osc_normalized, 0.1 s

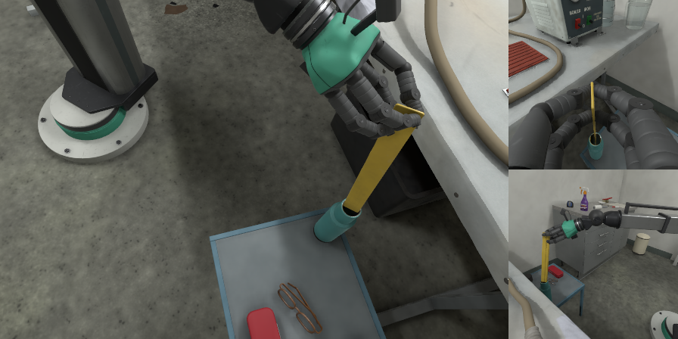R 81 1073 908, 3 90 -44, 100 -3 -1, 0, tips 18 -6 145, 18 5 146, -18 6 146, -18 -6 146. Camera 368 1009 1200, -40 -17 -90, -50 86 6

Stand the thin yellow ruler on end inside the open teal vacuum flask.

[-0.001, 0.012, -0.008, -0.008, 0.000, 0.000, 1.00, 0.000, 0.000, 0.000, 0.000, 0.000, 0.000, 0.000, 0.000, 0.000, 0.000, 0.000, 0.000]
